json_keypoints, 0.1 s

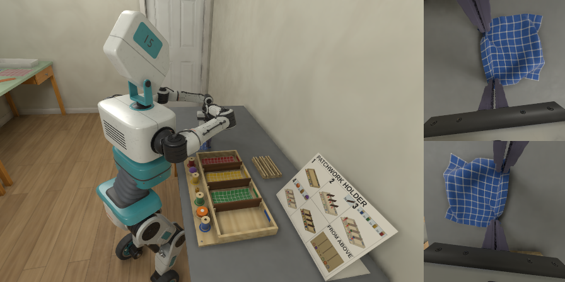R 524 4 16, 0 0 -100, 75 -66 -1, 2. L 620 117 16, 0 0 -100, -75 66 0, 5. Base. Camera -384 -773 803, 65 54 -53, 67 -74 7
{"right": {"points": [524.0, 3.0, 136.0, 515.5, 10.7, 16.1, 531.8, -3.5, 16.0]}, "left": {"points": [620.6, 117.5, 135.9, 610.5, 125.4, 15.9, 629.7, 108.7, 15.9]}, "base": [0.0, 0.0, 0.000]}

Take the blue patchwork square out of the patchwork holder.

{"right": {"points": [525.7, 1.9, 126.4, 517.2, 9.6, 6.5, 533.9, -4.9, 6.4]}, "left": {"points": [623.0, 115.8, 126.4, 614.1, 123.4, 6.4, 632.2, 107.5, 6.5]}}
